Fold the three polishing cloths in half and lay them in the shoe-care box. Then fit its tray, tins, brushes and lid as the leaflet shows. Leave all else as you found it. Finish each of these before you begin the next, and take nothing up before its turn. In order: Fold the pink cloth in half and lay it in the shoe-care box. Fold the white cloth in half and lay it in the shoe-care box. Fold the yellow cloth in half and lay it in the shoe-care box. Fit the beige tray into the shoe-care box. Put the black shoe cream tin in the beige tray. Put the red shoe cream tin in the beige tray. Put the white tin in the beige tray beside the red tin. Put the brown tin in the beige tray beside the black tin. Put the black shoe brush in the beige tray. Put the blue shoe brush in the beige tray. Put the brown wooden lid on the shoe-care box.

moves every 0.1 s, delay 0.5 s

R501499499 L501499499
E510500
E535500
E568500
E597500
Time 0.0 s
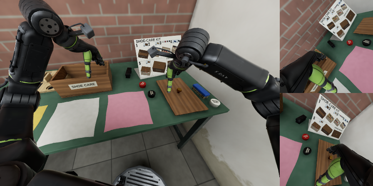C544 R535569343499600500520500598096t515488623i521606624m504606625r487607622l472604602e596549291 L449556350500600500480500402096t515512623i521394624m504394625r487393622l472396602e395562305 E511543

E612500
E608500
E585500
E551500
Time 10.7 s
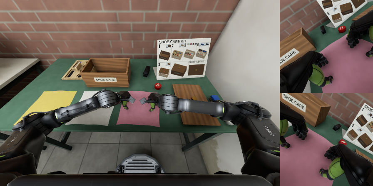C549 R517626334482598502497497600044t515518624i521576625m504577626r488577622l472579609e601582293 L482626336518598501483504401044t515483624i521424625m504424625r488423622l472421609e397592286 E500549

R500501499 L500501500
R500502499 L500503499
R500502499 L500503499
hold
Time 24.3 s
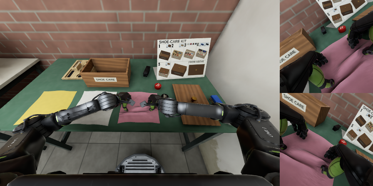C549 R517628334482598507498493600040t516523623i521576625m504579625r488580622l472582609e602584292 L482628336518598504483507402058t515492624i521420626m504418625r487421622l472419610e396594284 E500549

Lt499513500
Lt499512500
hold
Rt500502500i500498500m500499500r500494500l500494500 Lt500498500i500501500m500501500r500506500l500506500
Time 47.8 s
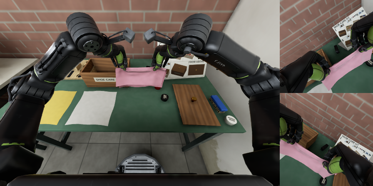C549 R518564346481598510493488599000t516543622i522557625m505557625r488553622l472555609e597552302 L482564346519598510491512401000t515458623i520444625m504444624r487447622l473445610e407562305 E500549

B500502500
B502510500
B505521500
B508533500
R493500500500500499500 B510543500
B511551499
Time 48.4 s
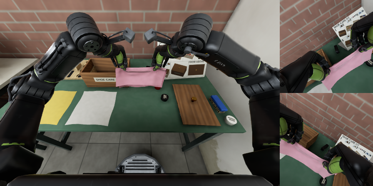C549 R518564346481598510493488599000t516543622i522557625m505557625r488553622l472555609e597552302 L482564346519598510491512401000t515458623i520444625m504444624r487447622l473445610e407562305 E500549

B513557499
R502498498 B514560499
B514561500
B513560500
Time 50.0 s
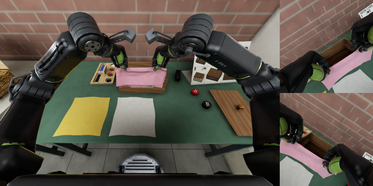C549 R519564346481598510493488599000t516543622i522557625m505557625r488553622l472555609e599552302 L483564346519598510491512401000t515458623i520444625m504444624r487447622l473445610e409561305 E500549

hold
hold
hold
hold
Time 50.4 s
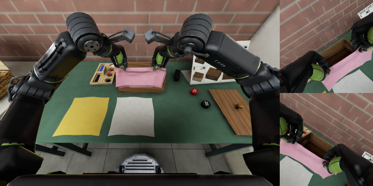C549 R518564346481598510493488599000t516543622i522557625m505557625r488553622l472555609e597552302 L482564346519598510491512401000t515458623i520444625m504444624r487447622l473445610e406562305 E500549

hold
hold
hold
R500499499
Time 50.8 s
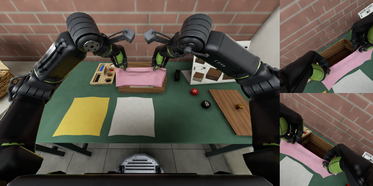C549 R518564346481598510493488599000t516543622i522557625m505557625r488553622l472555609e597552302 L482564346519598510491512401000t515458623i520444625m504444624r487447622l473445610e406562305 E500549

hold
hold
hold
hold
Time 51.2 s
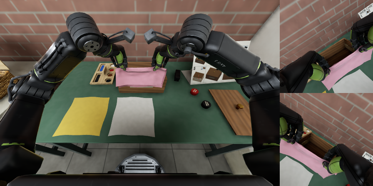C549 R518564346481598510493488599000t516543622i522557625m505557625r488553622l472555609e597552302 L482564346519598510491512401000t515458623i520444625m504444624r487447622l473445610e407562305 E500549

R502496506 L502496506
R504492514 L504492514
R507489522 L506489521
R508487527 L507488526500499500500
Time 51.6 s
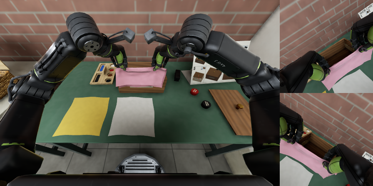C549 R518564346481598510493488599000t516543622i522557625m505557625r488553622l472555609e597552302 L482564346519598510491512401000t515458623i520444625m504444624r487447622l473445610e407562305 E500549

R506489531500499500500 L506490530
R503494532 L503493532
R501498533 L501497532
R500500531 L500500531
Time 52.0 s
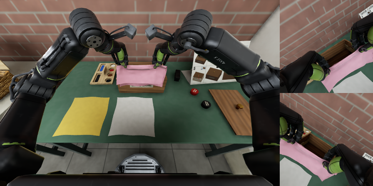C549 R519562350481598510493488599000t516543622i522557625m505557625r488553622l472555609e597551303 L483562350519598510491512401000t515458623i520444625m504444624r487447622l473445610e408561306 E500549

R499506525 L499507526
R499513518 L499514518
R500523509 L500523509
R500530502 L500529502
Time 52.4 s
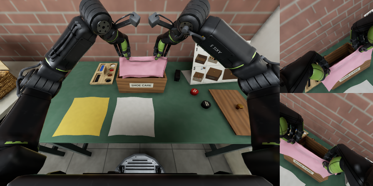C549 R521559364481598509491489599000t516543622i522557625m505557625r488553622l472555609e594549304 L485559364518598510492511401000t515458623i520444625m504444624r487447622l473445610e414557309 E500549

R500533498 L499533498
R499533497 L499534498e492518494
R500534498 L500534498
R499533498 L500533498
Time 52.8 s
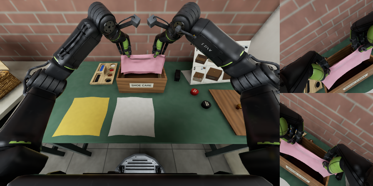C549 R521563374481598509492489599000t516543622i522557625m505557625r488553622l472555609e590550306 L485563374519598510491512401000t515458623i520444625m504444624r487447622l473445610e418558310 E500549

R499531497 L500531498
R500527497 L500528498
R500520498 L500521498
R500513499 L499513498
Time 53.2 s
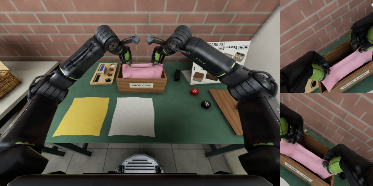C549 R521578374481598510492488599000t516543622i522557625m505557625r488553622l472555609e592558305 L485578374519598510492512401000t515458623i520444625m504444624r487447622l473445610e415566308 E500549

R500506499 L499505499
L500501499
hold
hold
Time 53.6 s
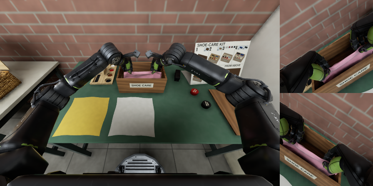C549 R521592374481598510492489599000t516543622i522557625m505557625r488553622l472555609e594565303 L486591374519598510491512401000t515458623i520444625m504444624r487447622l473445610e413574306 E500549

hold
hold
R499498499
hold
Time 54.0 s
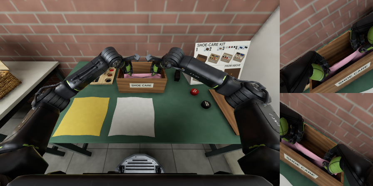C549 R521594374481598510492489599000t516543622i522557625m505557625r488553622l472555609e594567302 L486594374519598510492512401000t515458623i520444625m504444624r487447622l473445610e413576305 E500549

hold
R500498499
hold
hold
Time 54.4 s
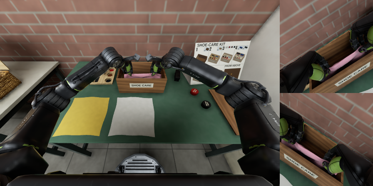C549 R521594374481598510492489599000t516543622i522557625m505557625r488553622l472555609e594567302 L486594374519598510492512401000t515458623i520444625m504444624r487447622l473445610e413576305 E500549

hold
hold
hold
hold
R499501499 L498500500500500501500
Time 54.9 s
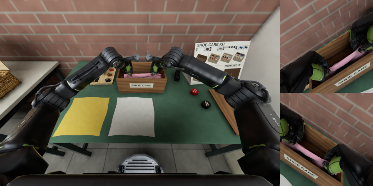C549 R521594374481598510492488599000t516543622i522557625m505557625r488553622l472555609e594566303 L486594374519598510492512401000t515458623i520444625m504444624r487447622l473445610e413576305 E500549

R497503501501500500500 L497502502
R497503506 L498503507
R499502512 L499503512
R500503516 L500503516
R500505519 L500505518
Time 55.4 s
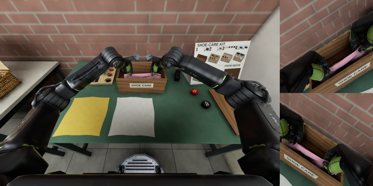C549 R521594374481598510492489599000t516543622i522557625m505557625r488553622l472555609e594566303 L486594374519598510492512401000t515458623i520444625m504444624r487447622l473445610e413576305 E500549

R500507520 L500507520
R499508521 L499509521
R499511521 L500511520
R499513520 L499513520
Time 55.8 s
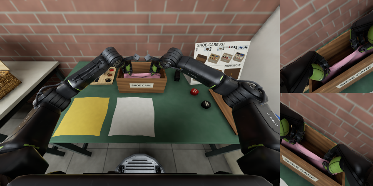C549 R520595377481598510492488599000t516543622i522557625m505557625r488553622l472555609e593567304 L485595377518598510491512401000t515458623i520444625m504444624r487447622l473445610e414576305 E500549

R500516518 L500516518
R500518517 L500519517
R500520515 L500521515
R500521514 L499521514e512502503
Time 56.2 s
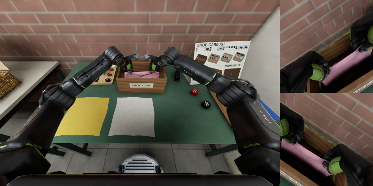C549 R520599386481598510492488599000t516543622i522557625m505557625r488553622l472555609e588567306 L485599386518598510491512401000t515458623i520444625m504444624r487447622l473445610e418576307 E500549

R499521512 L500521511
R499519510 L500519510
R500518507 L500519507
R500516505 L499516505
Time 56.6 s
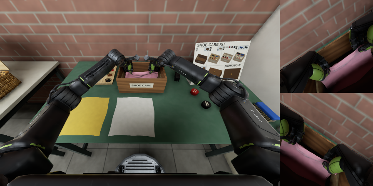C549 R520606395481598510492488599000t516543622i522557625m505557625r488553622l472555609e582570308 L485606394518598510491512401000t515458623i520444625m504444624r487447622l473445610e424577308 E500549

R500509503 L500509502
hold
hold
hold
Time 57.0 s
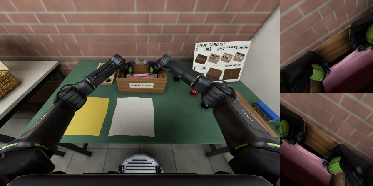C549 R520615400481598510492488599000t516543622i522557625m505557625r488553622l472555609e576573309 L485615400518598510492512401000t515458623i520444625m504444624r487447622l473445610e428579309 E500549

hold
R500501499 L500502500
R500504500i499491497 L500504500
Rt500506498i499493498m500498499r500501500l500501500 L500503499t501493497i500505498m500501500r500498500l500499500
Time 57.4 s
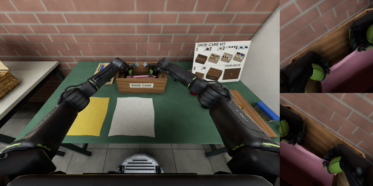C549 R520620402481598511492488599000t516543622i522557625m505557625r488553622l472555609e574574309 L485620402518598510492512401000t515458623i520444625m504444624r487447622l473445610e431580309 E500549

R500501499t499495500i499501499m500503500r500507500l500507500 L500501499t500504500i500498500m500496501r500492500l500494500
Rt499487502i500506500m499507501r500511500l500510500 Lt500512501i500493500m500492501r500492499l500490500
Rt499486502i500508500r500509500 Lt500513502i500491501m500492501r500491500l500493500
Rr500506500l500506500 Lr500494500l500493500
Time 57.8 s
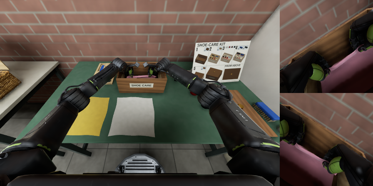C549 R520621402481598511492488599000t516543622i522557625m505557625r488553622l472555609e574574309 L485621402518598511492512401000t515458623i520444625m504444624r487447622l473445610e431580309 E500549

Rt500496501m500502500r500502500 L500498499i500498501
R500499499t500499500 Lt500501500m500496501
Rt500499500m500503500r500501500l500501500 Lt500501500i500499500m500495501r500498500l500498500
R500498499 L500497500m500494501
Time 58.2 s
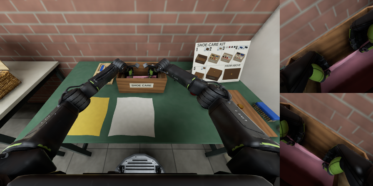C549 R520622403481598511492488599011t515536623i521560625m504562625r487561622l472563609e573575309 L485622402518598511492512401010t515465623i521440625m504440625r487440621l473438610e431581309 E500549

R500496499 L500495500r500499500
R500492500m500503500 L500491500m500494500
R500487500e498498501 L500485500
R500481499m501503500 L500480500
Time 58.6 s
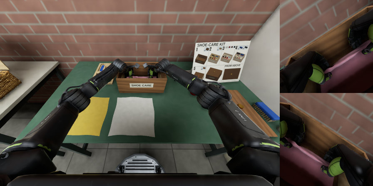C549 R520622403481598511492488599020t515529624i521565625m504564625r487565622l472567609e573575309 L485622402518598511492512401020t515471624i521436626m504437625r487435622l473433610e431581309 E500549

R500477498t500499500i500501500m501505500r500501500l500502500 L499475500t500501500m500494501r500499500l500499500
R500471498m500504501 L499469499
R500466497t500497500i500503500m500506501r500503500l500503500 L499465498t500503500i500498500m500492501r500497500l500497500
R501462495 L500460496
R501460492t500496500i500504500m500506500r500504500l500504500 L500458494t500504500i500496500m500492500r500496500l500496500e496480505
